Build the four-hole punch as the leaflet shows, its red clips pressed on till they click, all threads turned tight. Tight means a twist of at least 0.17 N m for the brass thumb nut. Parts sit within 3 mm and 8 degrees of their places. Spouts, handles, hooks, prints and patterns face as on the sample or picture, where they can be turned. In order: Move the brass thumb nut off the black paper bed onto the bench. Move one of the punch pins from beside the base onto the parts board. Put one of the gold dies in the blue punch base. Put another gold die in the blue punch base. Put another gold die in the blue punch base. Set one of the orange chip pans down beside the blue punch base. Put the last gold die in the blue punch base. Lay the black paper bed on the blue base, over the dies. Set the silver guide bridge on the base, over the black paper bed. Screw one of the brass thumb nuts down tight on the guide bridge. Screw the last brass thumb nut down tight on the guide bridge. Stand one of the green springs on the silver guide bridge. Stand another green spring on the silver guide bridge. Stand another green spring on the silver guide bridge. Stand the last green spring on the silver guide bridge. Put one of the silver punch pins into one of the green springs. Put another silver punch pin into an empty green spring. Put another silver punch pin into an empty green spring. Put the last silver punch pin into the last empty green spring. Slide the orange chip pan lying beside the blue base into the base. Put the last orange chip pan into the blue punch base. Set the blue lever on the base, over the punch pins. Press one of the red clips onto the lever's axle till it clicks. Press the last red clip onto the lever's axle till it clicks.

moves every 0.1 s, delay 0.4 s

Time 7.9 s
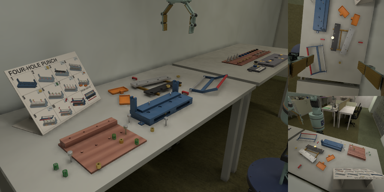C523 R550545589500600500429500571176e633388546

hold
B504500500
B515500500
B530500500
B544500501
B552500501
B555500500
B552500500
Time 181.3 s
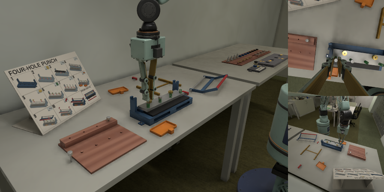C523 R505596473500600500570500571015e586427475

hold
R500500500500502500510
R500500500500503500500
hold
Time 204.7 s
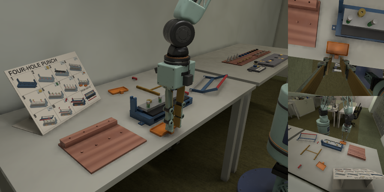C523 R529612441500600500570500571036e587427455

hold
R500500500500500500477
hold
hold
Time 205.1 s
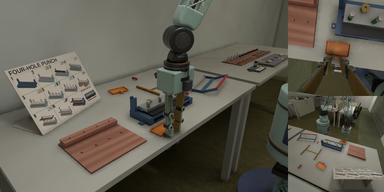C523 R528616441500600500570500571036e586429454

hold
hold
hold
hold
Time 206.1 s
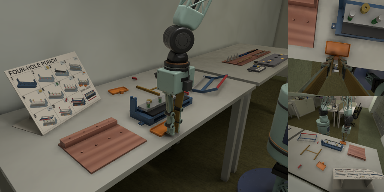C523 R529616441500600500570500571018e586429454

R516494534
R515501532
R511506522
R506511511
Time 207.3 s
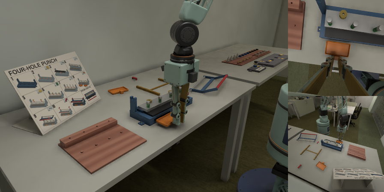C523 R536613456500600500570500571018e590424463

R496499503
R496500504
R497500503
R498500502
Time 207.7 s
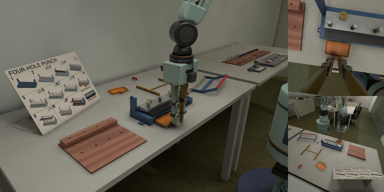C523 R535613457500600500570500571018e589425464

hold
hold
hold
R497500503
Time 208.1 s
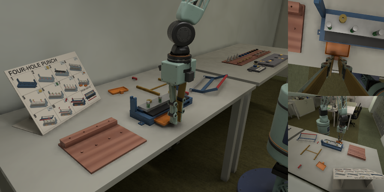C523 R533613458500600499570500571018e589425465

R493500507
R488500513
R484500516
R482501517
R485501514
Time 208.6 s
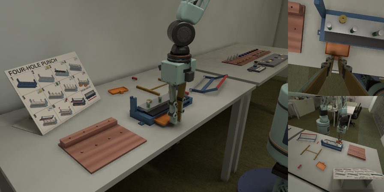C523 R532613459500600500570500571018e588425466

R489500510
R494500506
R497500503
hold
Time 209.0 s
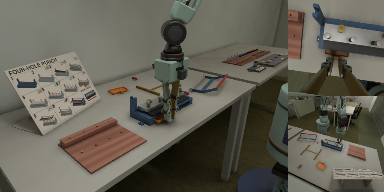C523 R526614465500600499570500571018e585428471

hold
R500500500500500500510
R499500500500500500509
hold
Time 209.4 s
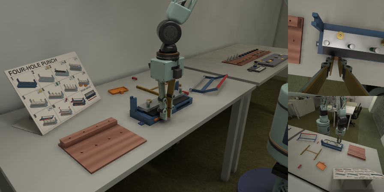C523 R524614468500600499570500571018e585428471

R500500500
R501499500
R500494500
R500489500
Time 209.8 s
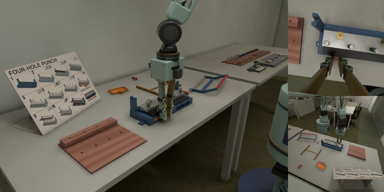C523 R523614468500600500570500571028e584428471

R500485500500501500500
R500481501500501500508
R498468504500501499500
R494456508500502500500
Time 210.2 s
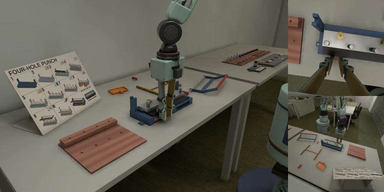C523 R524612468500600500570500571027e586427471

R488453518500503500500
R480461529500503499500
R471479541500503499500
R466498549500503499500
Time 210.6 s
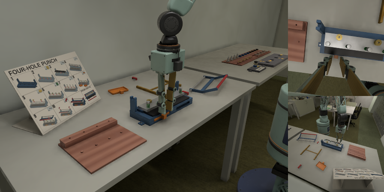C523 R523601469499600500571501570035e595420473

R463511554500503500500
R463515554501503500500
R463515554501503501500
R463516554502503501500
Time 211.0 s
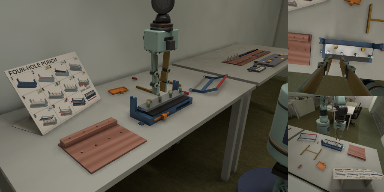C523 R514587482500600499574501567035e595420482

R464516555502503501500
R463516554502503502500
R463517555502503502500
R463516554502503502500
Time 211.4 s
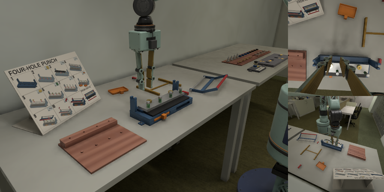C523 R498593505501600498577500564035e583431495

R465518551501503502500
R469518546501503502500
R476518535502503502500
R484516522
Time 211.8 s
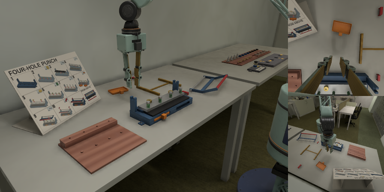C523 R483599527502600498580500560035e571444508

R493513511
R498512505
hold
R500502500
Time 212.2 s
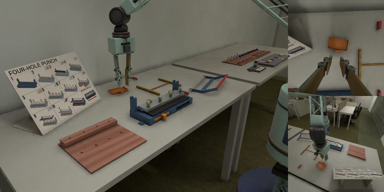C523 R472606544502600498582500557035e564457517

hold
hold
R500504500
R499508500
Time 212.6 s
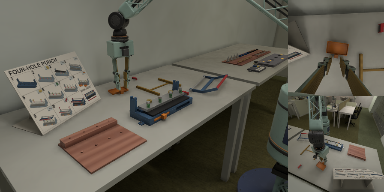C523 R470609546500600499582500557035e563458517

R499513500
R500514500
R500513500
R500510500
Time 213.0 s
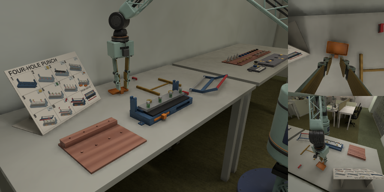C523 R471610546500600500582500557035e563458517

R500505500
hold
hold
R500500500500500500477
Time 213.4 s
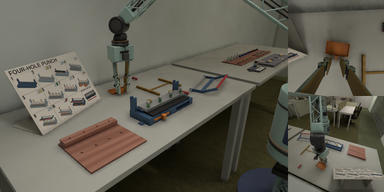C523 R470616546500600500582500557035e561461518

hold
hold
hold
hold
hold
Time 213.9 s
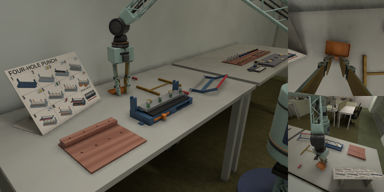C523 R470617546500600500582500557032e561461518

hold
hold
R500494500
R500489500
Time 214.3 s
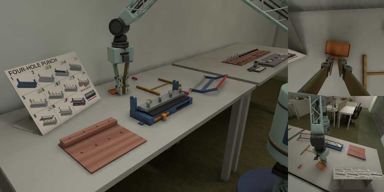C523 R470617546500600500582500557018e561461518

R502485499
R506485496
R518481488500499500500
R530477480500498500500
R542478472500498500500
R549482468500498498500
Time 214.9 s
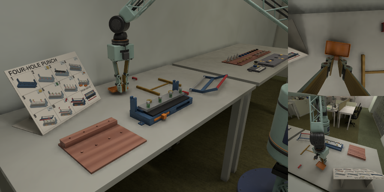C523 R471612546500600500582500557018e563458517

R552484466499497497500
R552485465499497497500
R552486465499498497500
R552486465499498497500
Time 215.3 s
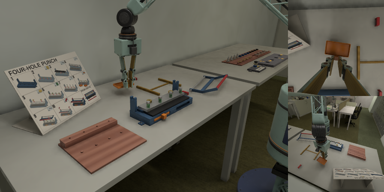C523 R485604536498600501581502559018e575441510

R552485466499497497500
R552485466498497497500
R552485465498498497500
R552486465499498497500
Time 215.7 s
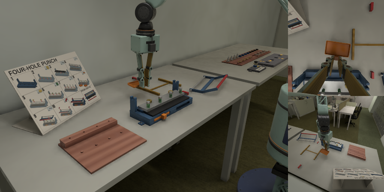C523 R507597521498600501579501562018e590426500

R552486465499497497500
R552487466499497498500
R552491466499498498500
R550498467499498497500
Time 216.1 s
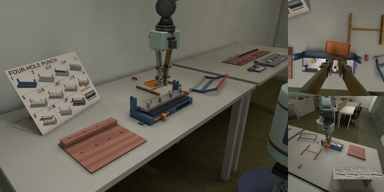C523 R529591507498600501576501564018e606414492

R542517472498497497500
R532535478498497497500
R520549486498498498500
R511550492499498499500
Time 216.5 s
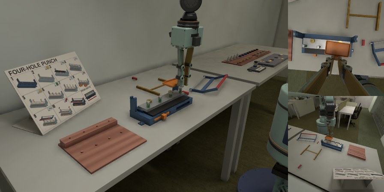C523 R550587492497600501574501567018e621405483

R505541497
R503527499499499500500
R501516500
R500512500
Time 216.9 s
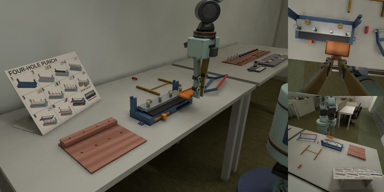C523 R563602484500600500572500570018e609411481

hold
hold
hold
hold
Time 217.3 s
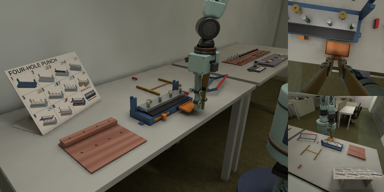C523 R563613483500600499571501571018e600417482

R498500501
R496500503
R495500504
R496500504
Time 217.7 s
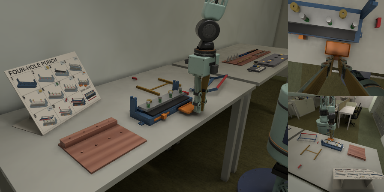C523 R563614483500600499571501571018e599417482

R496500504501500500500
R497500503
R498500502
hold
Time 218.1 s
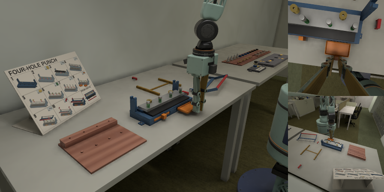C523 R562614485500600499571501571018e599417483

hold
hold
R497500503
R493500507
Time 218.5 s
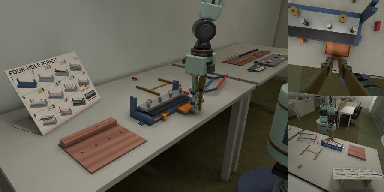C523 R561614486500600500571500571018e598418483

R487500512
R483500516
R483500517
R485500515
R490500510
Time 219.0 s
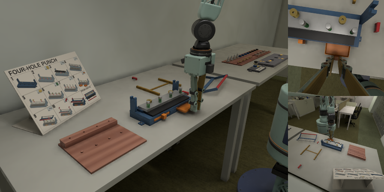C523 R559614488500600500571500571018e597418485

R494501506
R497500503
R499500501
hold
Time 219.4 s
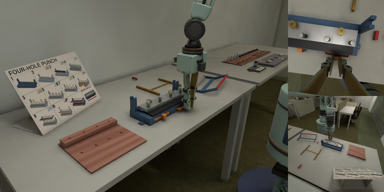C523 R552614494500600499571500571018e595420489

hold
R500500500500500500510
R500500500500500500509
hold
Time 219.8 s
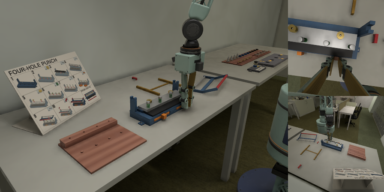C523 R551614495500600500570500571018e595420489

R500500500
R500497500
R500492500
R500486500500502500500
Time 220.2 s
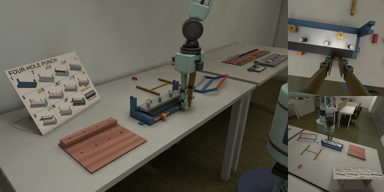C523 R551614495500600500570500571027e595420490

R501482501500504500500
R504475507500509500510
R509467517500514500500
R518469532499519500500
